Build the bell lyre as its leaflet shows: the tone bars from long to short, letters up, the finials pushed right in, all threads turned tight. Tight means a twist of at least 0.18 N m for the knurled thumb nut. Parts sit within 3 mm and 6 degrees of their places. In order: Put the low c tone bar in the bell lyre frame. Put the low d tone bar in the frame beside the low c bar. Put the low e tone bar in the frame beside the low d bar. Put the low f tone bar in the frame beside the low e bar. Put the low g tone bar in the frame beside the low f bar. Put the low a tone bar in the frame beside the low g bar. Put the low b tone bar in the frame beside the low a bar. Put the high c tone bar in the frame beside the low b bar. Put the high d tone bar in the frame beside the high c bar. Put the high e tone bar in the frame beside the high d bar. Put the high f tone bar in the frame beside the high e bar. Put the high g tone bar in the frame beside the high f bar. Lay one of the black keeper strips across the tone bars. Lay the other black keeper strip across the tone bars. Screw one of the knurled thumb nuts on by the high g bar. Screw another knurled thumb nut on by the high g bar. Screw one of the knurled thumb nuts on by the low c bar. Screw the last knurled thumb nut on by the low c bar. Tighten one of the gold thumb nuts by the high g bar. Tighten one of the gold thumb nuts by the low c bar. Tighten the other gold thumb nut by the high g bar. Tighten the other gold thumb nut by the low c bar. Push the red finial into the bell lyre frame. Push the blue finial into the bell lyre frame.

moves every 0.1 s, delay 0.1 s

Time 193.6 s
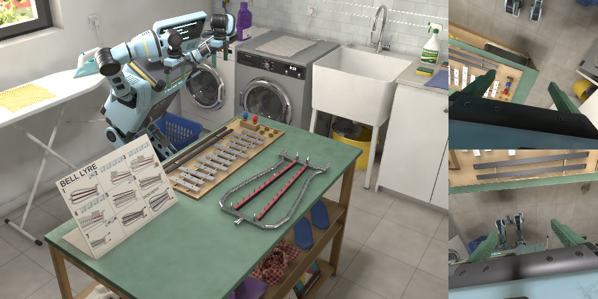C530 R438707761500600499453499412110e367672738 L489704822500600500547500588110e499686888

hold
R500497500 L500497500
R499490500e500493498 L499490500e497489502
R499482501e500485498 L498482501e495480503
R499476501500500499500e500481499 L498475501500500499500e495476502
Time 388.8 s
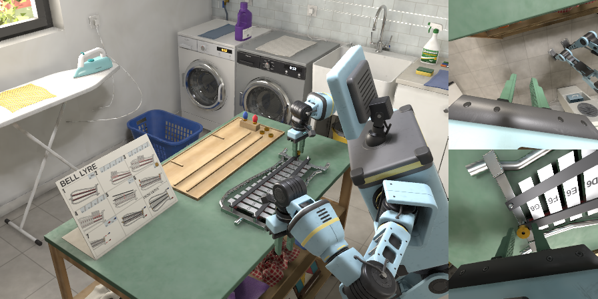C530 R579766702500600500426500432033e645718739 L541733510500600500589500546029e587713458

R500499500
R498493500
R496487504500499501500
R492481516500496501500
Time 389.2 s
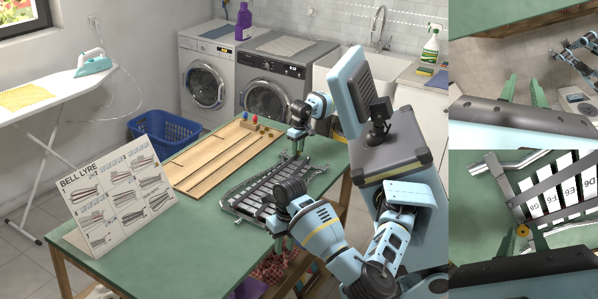C530 R578764702500600500427500432033e645718739 L541733510500600500589500546029e587713458

R489479528500491500500
R486486537500485500500
R484495543500482500500
R483500546501481500500
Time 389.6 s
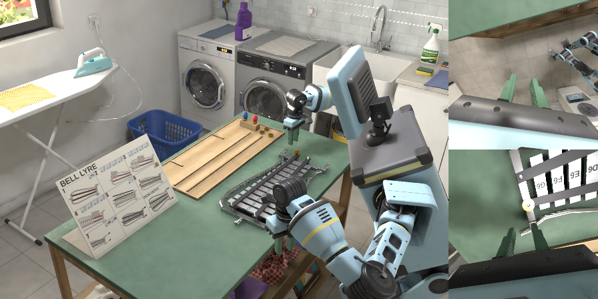C530 R572757718500600499442499419033e644717739 L541734510500600501589500546029e587713458

R482500547501480500500
R482500546500480500500
R483501546500480501500
R483501546501481501500
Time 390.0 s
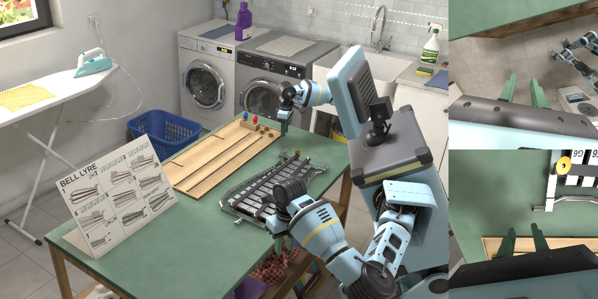C530 R564757738500600499468499405033e639718739 L541734510500600500589500546029e587713458

R482501546501481500500
R482500546501480500500e477500496
R483500546501480501500e472497496
R483501545501481501500
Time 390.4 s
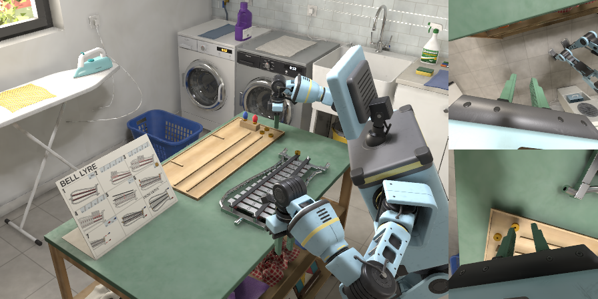C530 R557757755500600499493499400033e632718738 L541734510500600500589500546029e587713458

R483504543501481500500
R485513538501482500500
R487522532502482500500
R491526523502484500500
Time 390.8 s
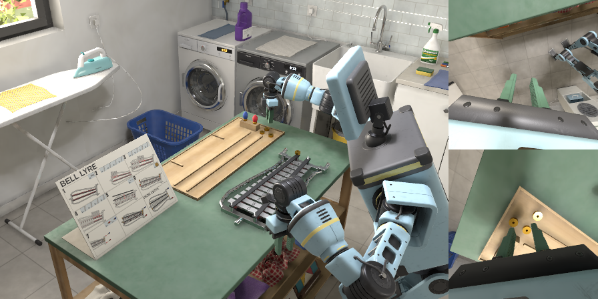C530 R550761772500600499521499402033e617718734 L541733510500600500589500546029e587713458

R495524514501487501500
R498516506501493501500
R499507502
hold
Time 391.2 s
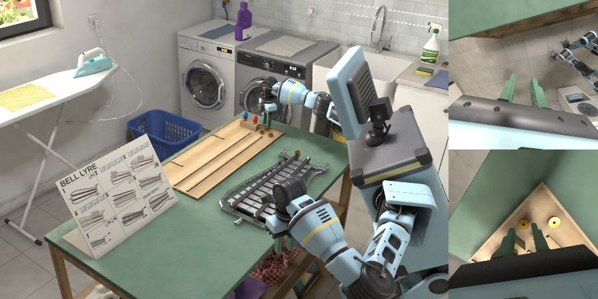C530 R548769777499600500536500407033e609720730 L541733510500600500589500546029e587713458

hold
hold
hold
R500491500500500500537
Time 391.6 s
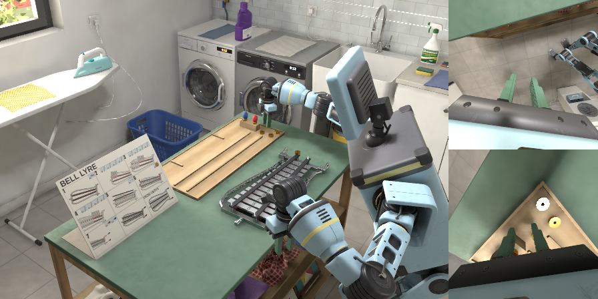C530 R548769777499600500536501407033e609720730 L541734510500600500589500546029e587713458

R499481500
R499470499
R499464500
R500462500
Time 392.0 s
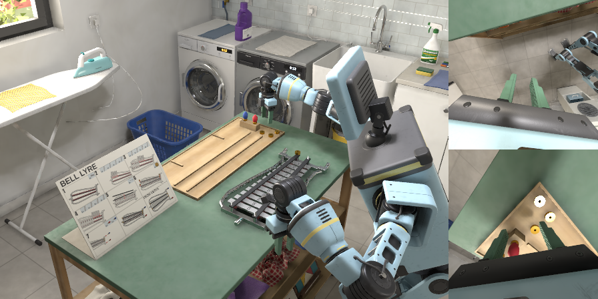C530 R548760777499600500536501407070e609717730 L541734510500600500589500546029e587713458

R500463500
R500471500
R500480500
R500491500
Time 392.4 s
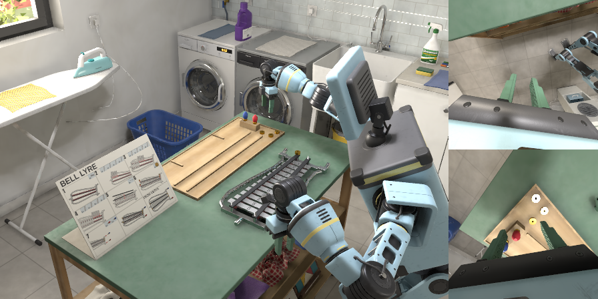C530 R548746777499600500536501407070e605709727 L541734510500600500589500546029e587713458

hold
R500500500
hold
R500502500500499500463
R504511497500497500500
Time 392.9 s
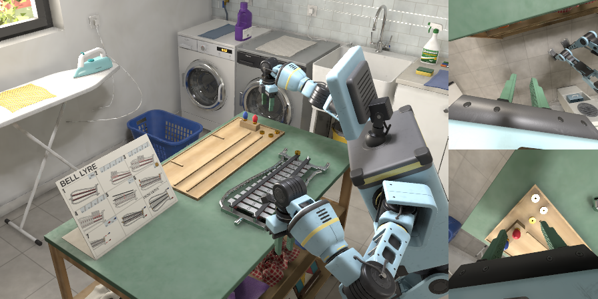C530 R548744777499600500536501407070e604707726 L541734510500600500589500546029e587713458

R509521495500494500500
R514530493500490499500
R516535491499488499500
R517537489499487500500
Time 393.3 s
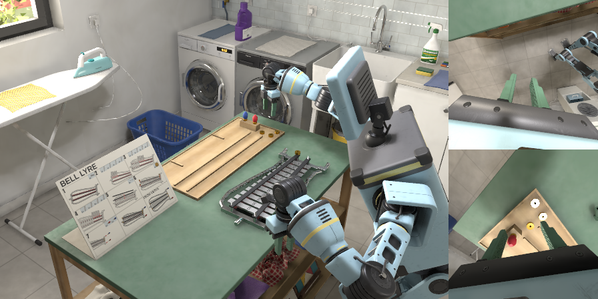C530 R552754775500600501546501411059e617716734 L541733510500600501589500546029e587713458

R518536489499487500500
R518528489499489500500
R515519491499492500500
R509510494499496500500
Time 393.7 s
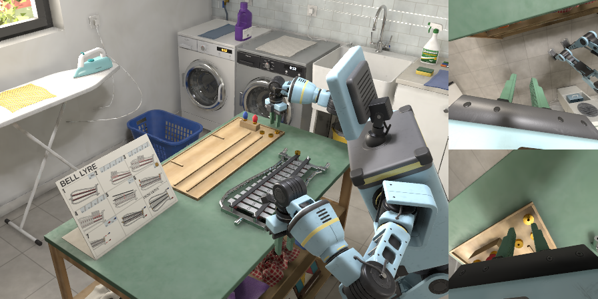C530 R559767771500600501560500420033e628720737 L541733510500600501589500546029e587713458

hold
hold
hold
hold
R501504501
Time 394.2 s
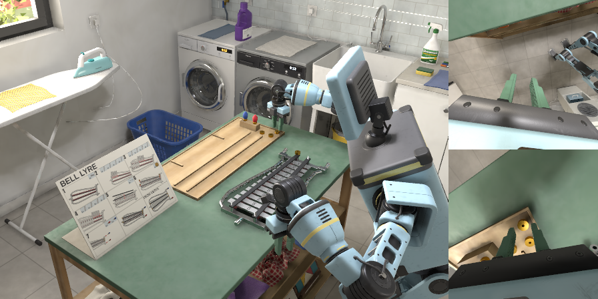C530 R561769769500600500563500422033e631721738 L541734510500600500589500546029e587713458

R502507502
R502511502500501500500
R501512501
R500510500
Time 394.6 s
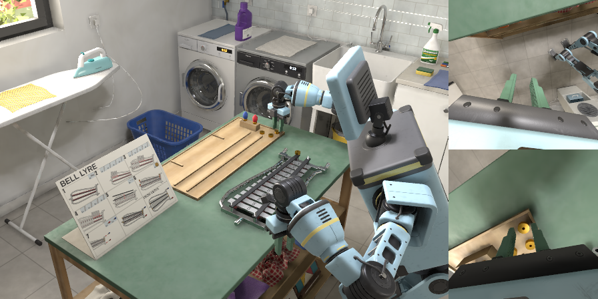C530 R562773770500600500562500422033e631722738 L541734510500600500589500546029e587713458

R500506500
hold
R500501500
hold
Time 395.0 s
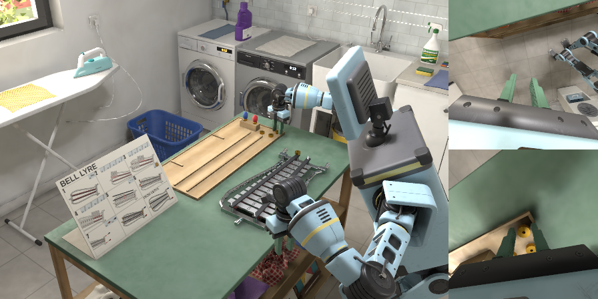C530 R562775770500600500562500422033e631722738 L541734510500600500589500546029e587713458

hold
R500500500500500500486
hold
hold
hold
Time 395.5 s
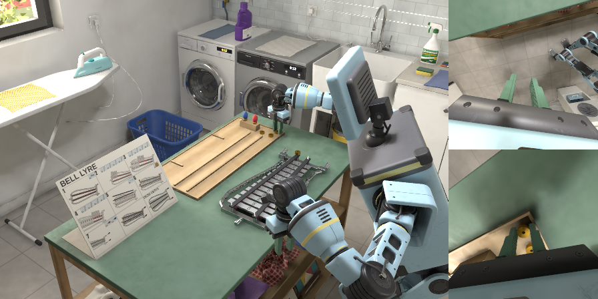C530 R562775770500600500562500422025e631722738 L541734510500600500589500546029e587713458

R500499500
R500493500500500500492
R500484499500498500500
R500471497500489500500
R502462493500478500500
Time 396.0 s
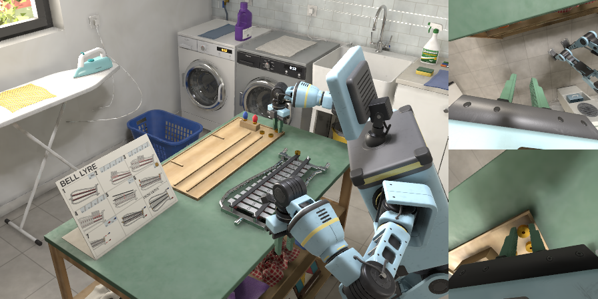C530 R562772770500600500563500422025e632722738 L541734510500600500589500546029e587713458

R507464480500467500500
R511473465499459500500
R515485456499455500500
R516495451499454499500
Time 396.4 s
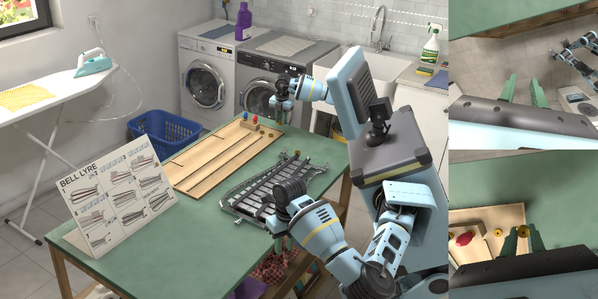C530 R566757759499600501594501467025e640718739 L541734510500600500589500546029e587713458

R517500449498454499500
R517501449498454499500
R517500449498454500500
R516500449499454500500
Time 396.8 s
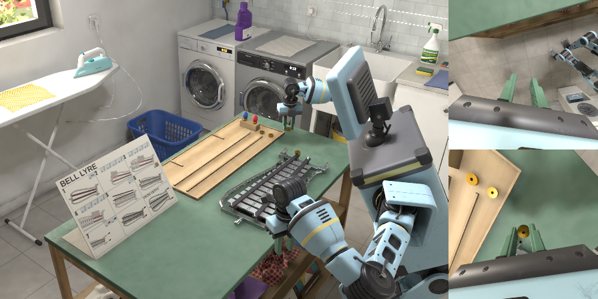C530 R572756740500600501597500526025e648717739 L541734510500600500589500546029e587713458

R516500449499454500500
R516500449498454499500
R517500449498455499500
R517500449499454500500
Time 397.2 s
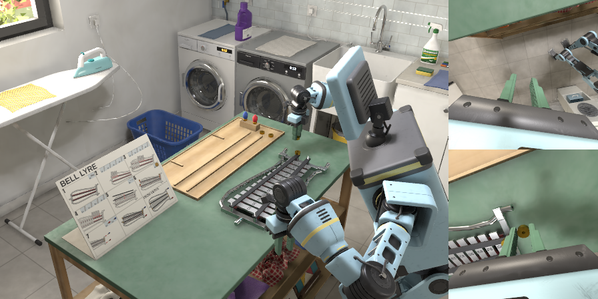C530 R580756718500600501558499582025e652716739 L541734510500600500589500546029e587713458

R516501451499454500500
R514502456499455499500
R509505470499463499500e492500501
R505508483499472500500e496499501
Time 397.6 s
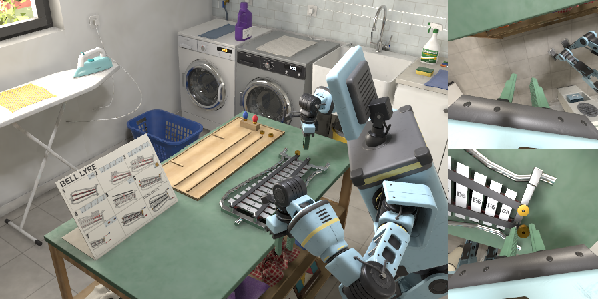C530 R587756698500600501493499600025e650716739 L541734510500600500589500546029e587713458

R502506493499485500500e500500501
hold
hold
hold
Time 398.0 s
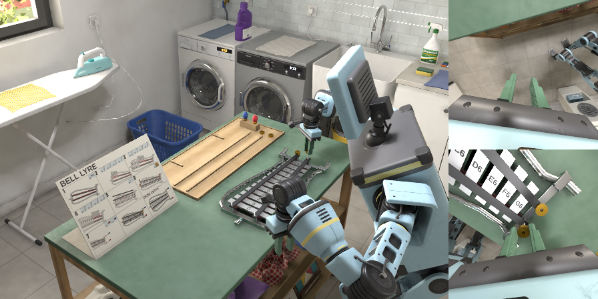C530 R588759694500600500467500595025e649716739 L541734510500600500589500546029e587713458

R500501500500500500500
R500503500
R501504501
R501505501
R501505501
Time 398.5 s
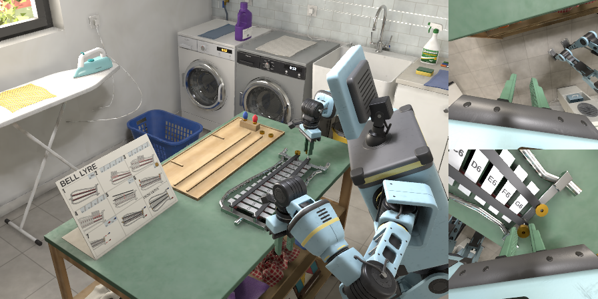C530 R588760694500600500467500595025e650716739 L541734510500600500589500546029e587713458

R501505500
R500505500
R500506500
R500506500
